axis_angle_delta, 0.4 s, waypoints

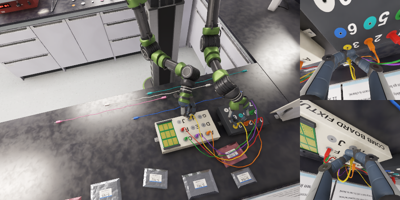R 636 -79 85, 51 9 -85, -49 85 -21, 0, tips 0 -4 144, 12 -3 142, -12 15 147. L 740 153 88, 52 2 -85, 32 92 22, 0, tips 0 7 144, 12 4 141, -12 -12 146. Base. Camera 973 -334 920, -51 7 -86, 24 97 -6

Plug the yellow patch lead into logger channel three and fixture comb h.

right position: 0.0 0.0 -0.2; rotation: -0.31 0.93 -0.18 0.4; thumb: 0.0 2.6 -1.7; index: 0.0 -1.4 -0.9; middle: 0.0 -3.1 -1.7
left position: 0.0 -0.1 1.4; thumb: 0.0 -1.2 -0.5; index: 0.0 0.1 -0.1; middle: 0.0 2.1 -1.0
base: 0.0 0.0 0.0
